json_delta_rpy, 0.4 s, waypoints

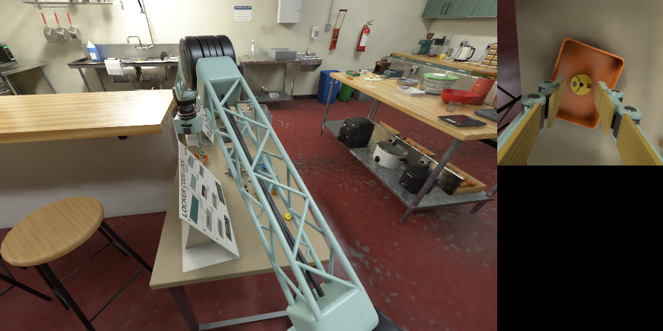R 1024 -62 52, 1 0 -100, -48 -88 0, 48. Base. Head -31 36. Camera 55 165 680, 69 -41 -59, -51 -86 0

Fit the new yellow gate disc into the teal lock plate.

{"arm": {"position": {"x": -133.7, "y": -48.0, "z": 16.9}, "rotation": {"roll": 0.2, "pitch": 0.4, "yaw": -16.0}}, "base": {"forward": -0.1, "left": -0.1, "turn_left": 0.0}}
